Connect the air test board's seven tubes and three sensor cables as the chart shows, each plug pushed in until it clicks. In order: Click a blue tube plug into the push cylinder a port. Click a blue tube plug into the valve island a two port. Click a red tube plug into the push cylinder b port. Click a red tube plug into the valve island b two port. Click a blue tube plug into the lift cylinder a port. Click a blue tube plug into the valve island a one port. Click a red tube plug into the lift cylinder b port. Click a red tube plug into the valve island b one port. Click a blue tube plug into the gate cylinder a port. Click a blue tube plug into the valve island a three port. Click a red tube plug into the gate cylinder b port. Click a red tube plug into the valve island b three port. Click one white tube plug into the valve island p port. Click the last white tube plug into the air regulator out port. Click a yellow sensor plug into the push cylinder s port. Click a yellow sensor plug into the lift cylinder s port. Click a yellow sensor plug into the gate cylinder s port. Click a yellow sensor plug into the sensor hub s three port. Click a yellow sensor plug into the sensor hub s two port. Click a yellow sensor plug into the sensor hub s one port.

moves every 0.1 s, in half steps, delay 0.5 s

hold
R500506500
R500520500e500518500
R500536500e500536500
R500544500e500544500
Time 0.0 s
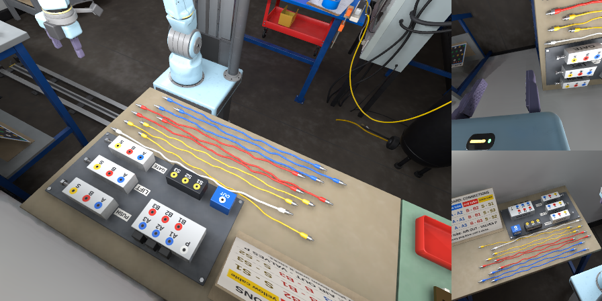C556 R399609397500600500590500456072e452540457

R500540500e500542500
R500534500e501540502
R500518500e501524502
R500504500
hold
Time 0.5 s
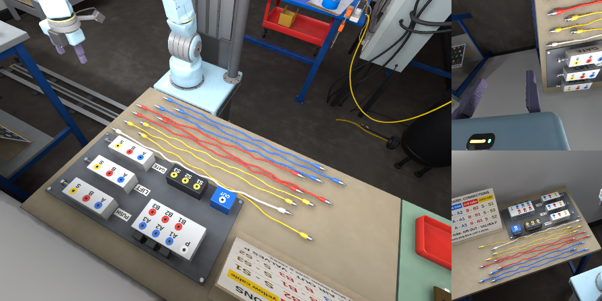C556 R399614397500600500590500456072e452544456

hold
hold
R506502501501498502500
R510506503504494502495
R518510503507488502500
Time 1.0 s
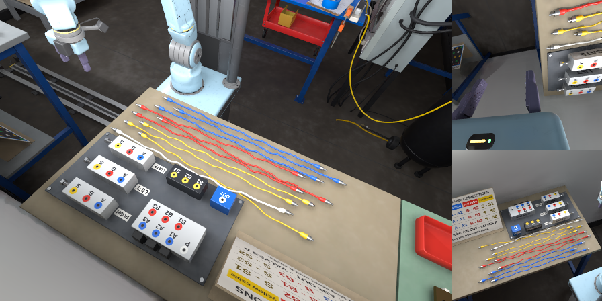C556 R399620397500600500590500456072e452552457

R525514506511482504492
R532516508515476506500
R536518510516472508497
R540520509517470509500
R539520507519470508497
R539522507519470508500
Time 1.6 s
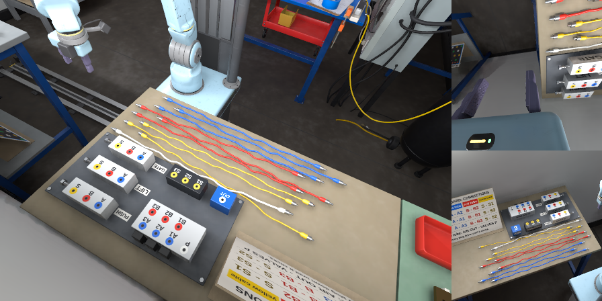C556 R402621398499600503592502461067e453551457

R537522509519470508497
R539518510519470508500
R537520509519470508497
R537520509516472508500
R538520506516472508497
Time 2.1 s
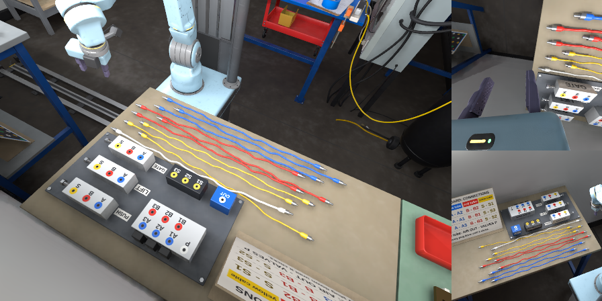C556 R412626400489598517598513487058e456551458

R538518506519470508500
R539520507519470508497
R537520509519470508500
R536518507519470508497
R538520506519470508500
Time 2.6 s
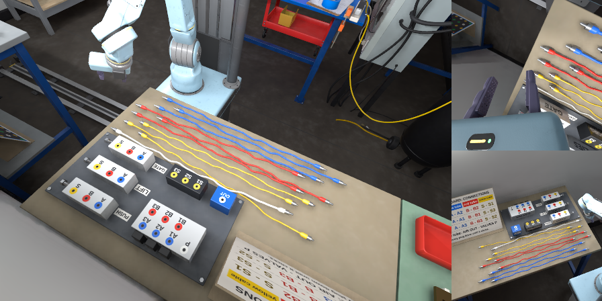C556 R422632402475592529596520518052e459551457

R539520507516470508497
R538518506516470508500
R538518506519470508497
R539520504519470508500
R538520506518470506497
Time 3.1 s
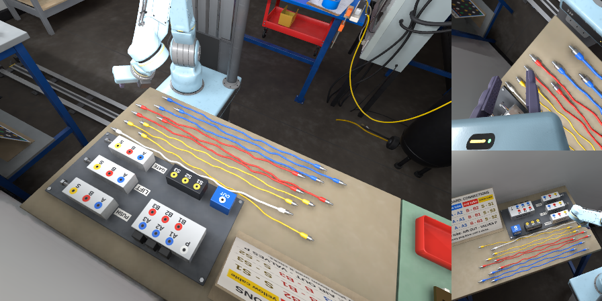C556 R432637404459584536585521549043e462551454

R538520506519472508500
R539520504517472509500
R537520504516472508500
R532518505518472506500
R527522504515476506500
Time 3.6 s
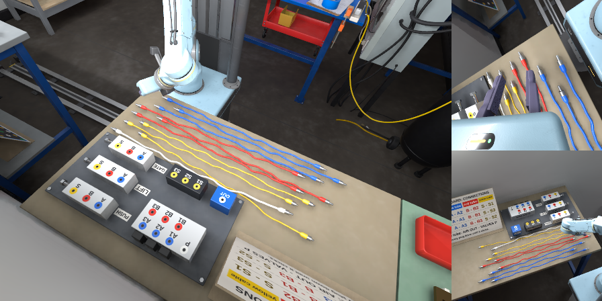C556 R443643405443574535565516574037e466553450

R518524503511480504500
R507524505507488502500
R498522504504494502500
R495518504
R496512501
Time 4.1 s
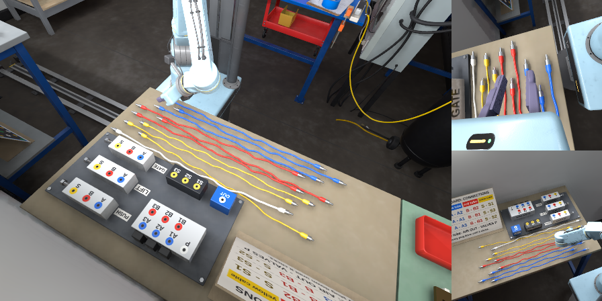C556 R453648406429564529541505591034e471555443

hold
R498502501
hold
R500500500
R499500498500500500489
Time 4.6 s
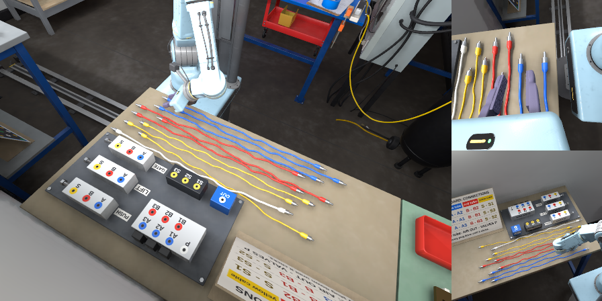C556 R455654407424560525531500595034e474557438

R492506499500504500500
R484516500500510500488
R474526500500514500500
R467532501500518500500
R472534500502514499500
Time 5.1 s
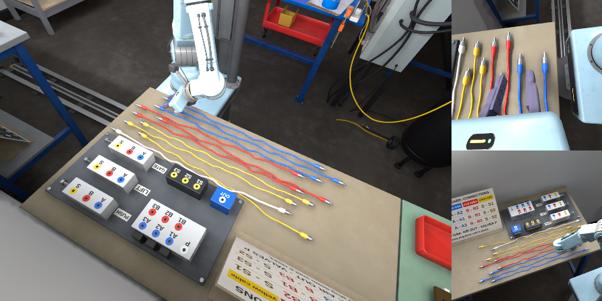C556 R455655408424560525532500595034e474557437

R483530501500508500500
R491522502
R494514502
R498506501
hold
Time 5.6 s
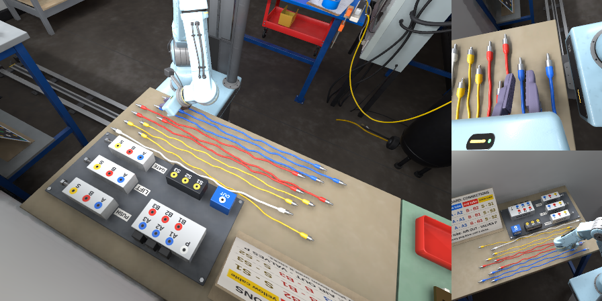C556 R449660408427560533541500591020e472560431

R500502500502500499487
hold
hold
hold
hold
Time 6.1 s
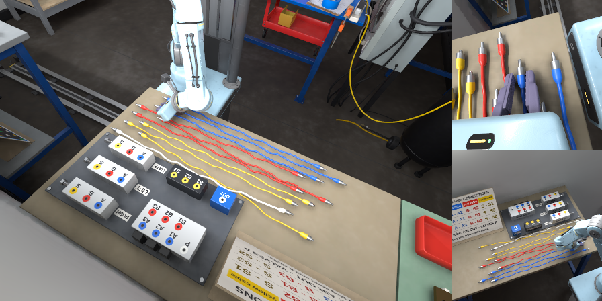C556 R447665408428560535544500590020e471562426

hold
R501496502499500498500
R503486500
R503470498495504497500
R505458491491506492500
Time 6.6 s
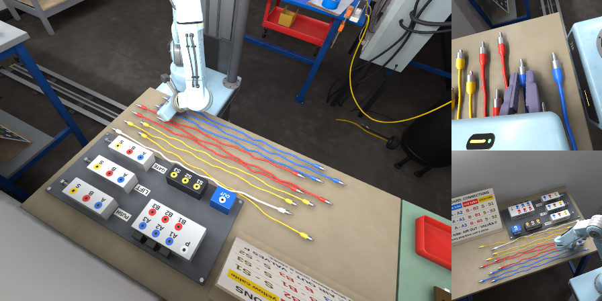C556 R447665408428560535544500590012e471563426

R501450479484508487500
R497446464479512483500
R491450451477514480500
R484458438474514480500
R480464429473514478500
R478468428473514478500
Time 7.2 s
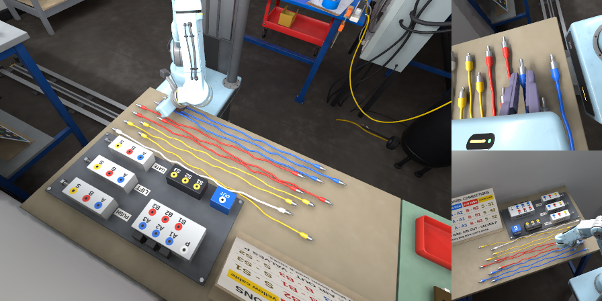C556 R447659407431564535546502589012e470559433

R478470428474514480500
R477472426474514480500
R477476426473514478500
R477478423473514478500
R479480425473514478500
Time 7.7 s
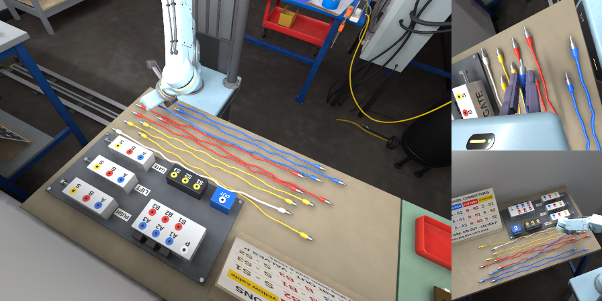C556 R444647392449582525559512580012e464554443

R479482425473514478500
R478484428473514478500
R479486425473514478500
R477488423473514478500
R479490425473514478500
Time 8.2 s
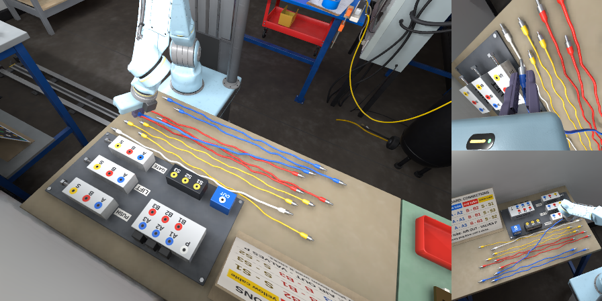C556 R438639372468595508572518567012e459555441

R477492426473516478500
R479496425473516478500
R479498425473514478500
R477498423473514478500
R483504421473514478500
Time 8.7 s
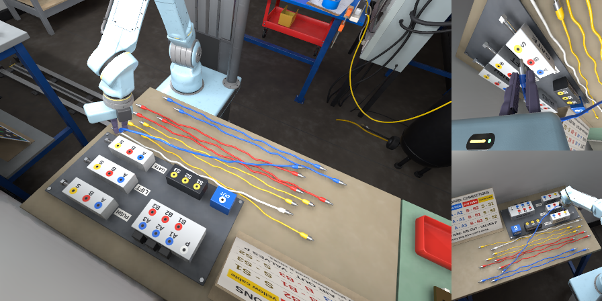C556 R431635351488598486584518552012e452559434

R490510423475514479500
R497516423478512482500
R504522425480510485500
R511524440486508488500
R512522457490506490500
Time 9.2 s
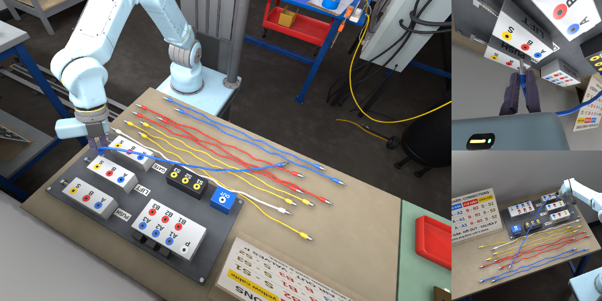C556 R425633330503592462593512536012e443565426

R510518474
R506514488
R503506498497500500500
R500504500
hold
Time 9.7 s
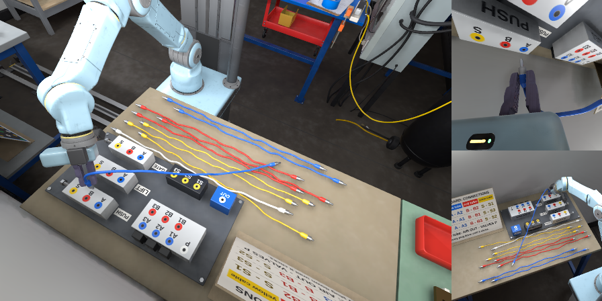C556 R423637310511582444597503524012e436574416

hold
hold
hold
R502504493
R503508488
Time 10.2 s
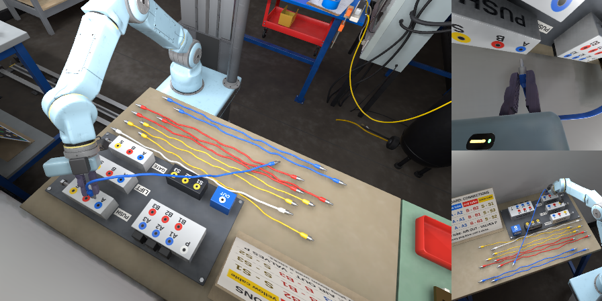C556 R425640307513580441597501523012e435576413

R504518489
R502524493
R500520497
R500516500
R500516500
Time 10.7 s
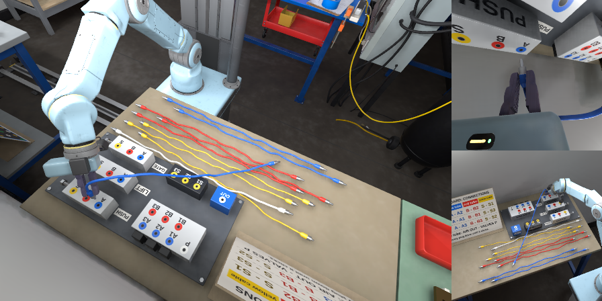C556 R425640306513580441597501523012e435577413

R502520499
R500520500
R500524500
R500524500
R500526500
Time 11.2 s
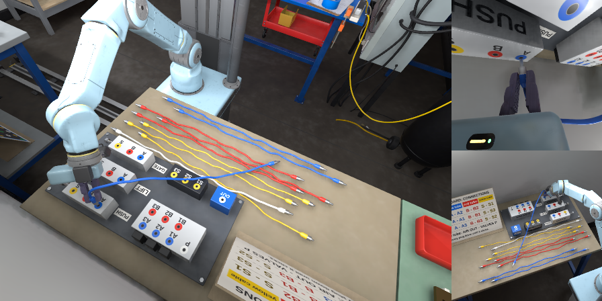C556 R425646305513580441597502523012e435579410

R500522500504500499500
R500518500
hold
hold
R500510500503500500514
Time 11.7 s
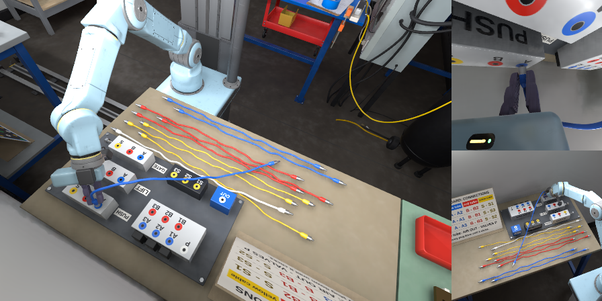C556 R425649305512579440597502523012e434580410

R501502502502500499509
R500496500500500500500
hold
R500496503
R500494510500500500503
R499486524500502500500
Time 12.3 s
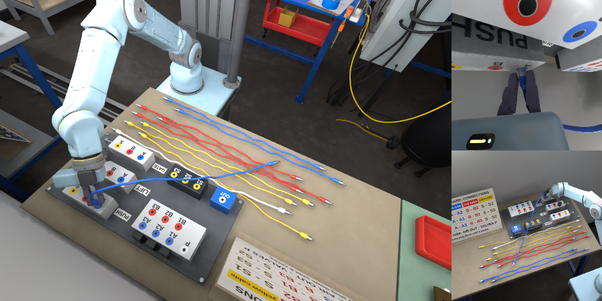C556 R425651304512579441597502523018e433580410

R495480535502502499503
R490472549508504497500
R489470557512508493500
R497470554518514491500
R507476548523516487500
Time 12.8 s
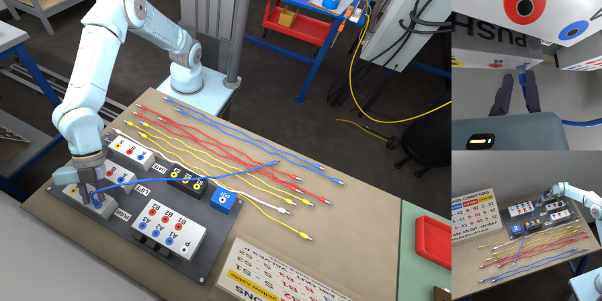C556 R425649306512579440597502523024e434579411

R531488539526518487500
R548496531527520486500
R566504522529520485500
R576510519529520485503
R585512517529520485500
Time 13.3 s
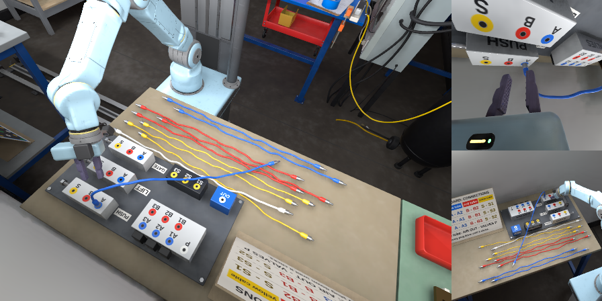C556 R423642319512583446599495516026e436571420

R585510514529520485500
R582510514529520485500
R582510516529520485500
R585512517529520485500
R584510515527520486500
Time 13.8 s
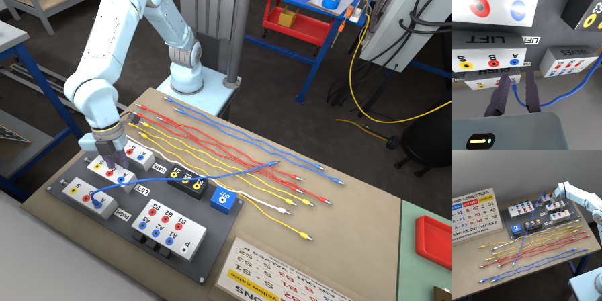C556 R438641327517592466598480494028e446568420

R584510515527520486500
R584510515528520483500
R584510515528520483500
R582508516527520486503
R582508516527520486503
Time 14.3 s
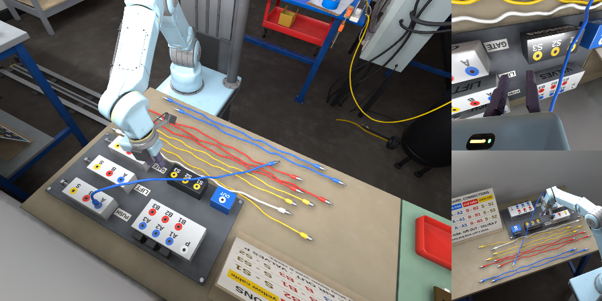C556 R463644331527596489589471465029e455570415

R582508514528520483500
R584506512528520483500
R582508514526520484500
R585508517526520484500
R584506515529520485500
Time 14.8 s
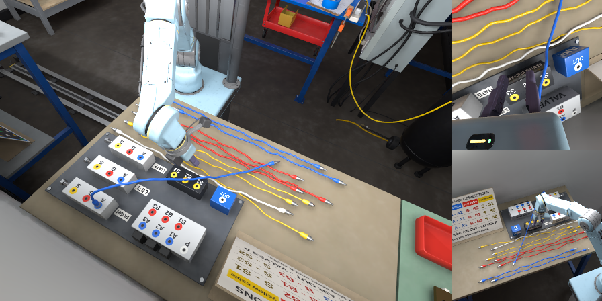C556 R487646335540591507575471441032e463574410

R582506514529520485500
R585506514528520483500e534518488
R582506514526520484500e533516489
R581508512524520486500
R573512511523518487500
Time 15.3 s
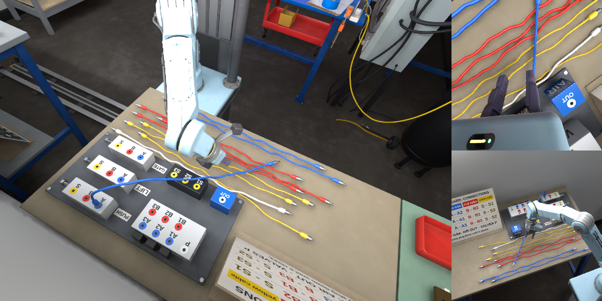C556 R510648339556581519558479421032e470578405

R562516510518514488500
R546518510512510493500
R531520506506506495500
R519516505
R507512502500500500500
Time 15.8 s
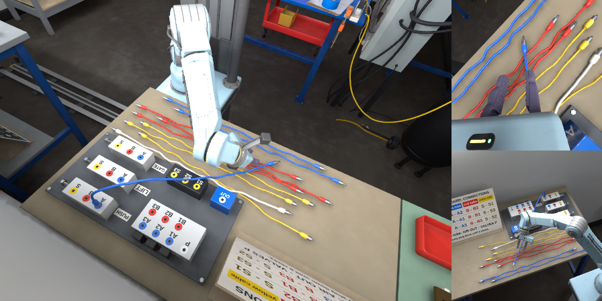C556 R533651342571566526539494408032e478583402

hold
R500502500
hold
hold
R505506503500498500492
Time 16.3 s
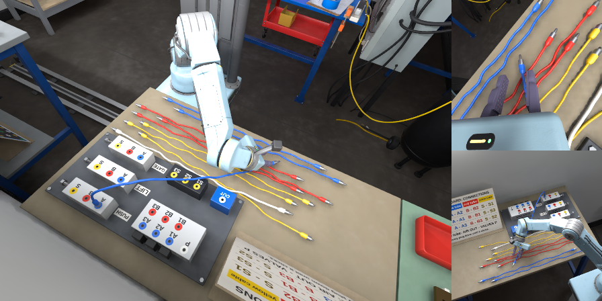C556 R542655344576560526533500406032e482587399

R512514508498498501488
R521522514500496503500
R526528517500496503500
R522530515
R516524513
R506518511
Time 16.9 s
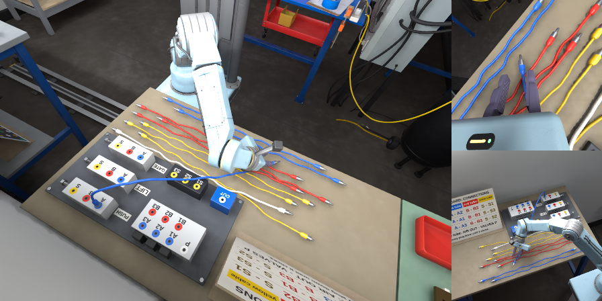C556 R543657345575560527534500406024e483587399

R502514512500498500500
R498510507
R498510504
hold
R500504500498500501487
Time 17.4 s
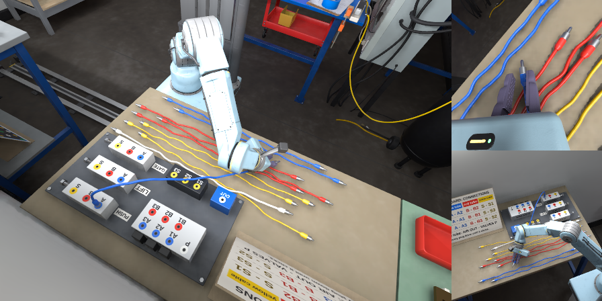C556 R549664349574561528536500407020e486589399

hold
hold
hold
hold
hold
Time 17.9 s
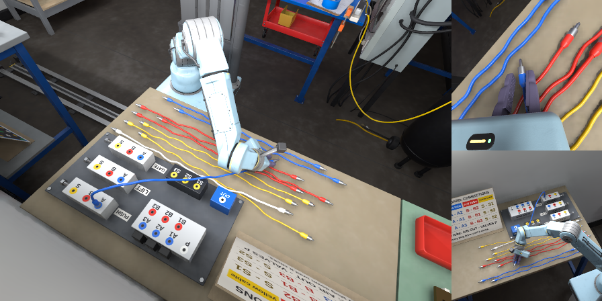C556 R548665350574561529536500407020e486589399

R499496498
R499488498498500501500
R495470497495498507500
R487456493492496512500
R473446486488494517500
R463444476483494521500
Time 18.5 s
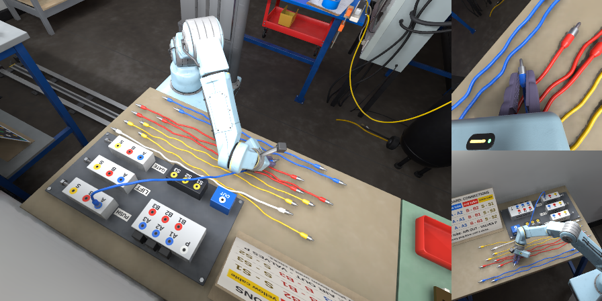C556 R548665350574561529536500407012e486589399

R451450467481492525500
R443458461480490529500
R435464454478490530500
R435466454478492527500
R433470451478492527500
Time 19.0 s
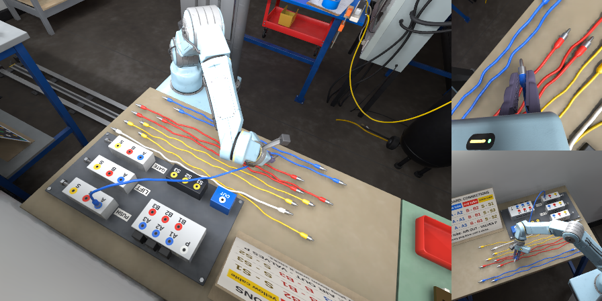C556 R544655347566571526540497408012e486584403

R433474451478490530500
R433476451478490530500
R434478453478492530500
R431482452478490530500
R433484451478490530500
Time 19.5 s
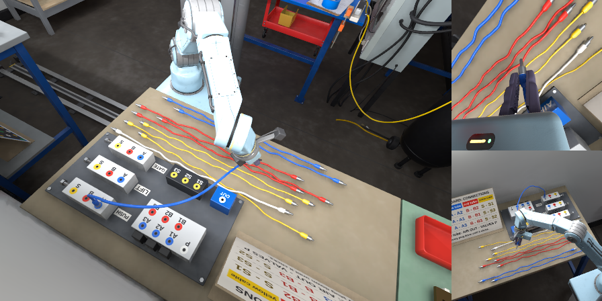C556 R527644336543589515549491413012e486581406

R433488451477492529500
R433488451477490529500
R433490451477490529500
R432494450478492530500
R433498451478492530500
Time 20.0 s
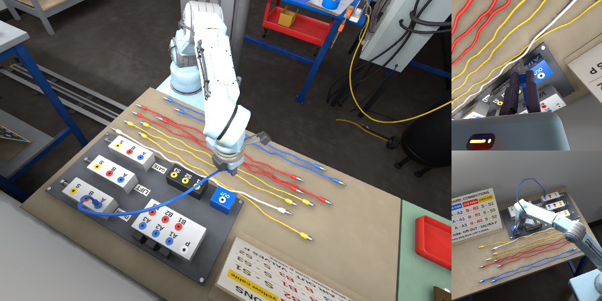C556 R508638323514599498560490421012e486582404

R433500448477490529500
R432504447478490527500
R435510444480492526500
R441516442481492525500
R447520443483494521500
